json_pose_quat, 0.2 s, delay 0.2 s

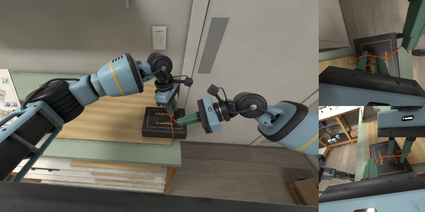R 416 -55 1023, 0 87 -50, 100 0 1, 0. L 494 -29 988, -12 -29 -95, -92 38 0, 26. Base. Head 4 47. Camera 157 5 1380, 68 5 -73, 7 -100 0
{"right": {"position": [0.416, -0.055, 1.023], "rotation": [0.354, -0.609, -0.614, -0.356], "gripper": 0.000}, "left": {"position": [0.494, -0.029, 0.988], "rotation": [0.132, 0.549, -0.821, 0.087], "gripper": 0.026}, "base": [0.000, 0.000, 0.000], "head": [0.068, 0.822]}

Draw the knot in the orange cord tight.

{"right": {"position": [0.416, -0.056, 1.023]}, "left": {"position": [0.492, -0.027, 0.984], "rotation": [0.135, 0.520, -0.839, 0.083]}}
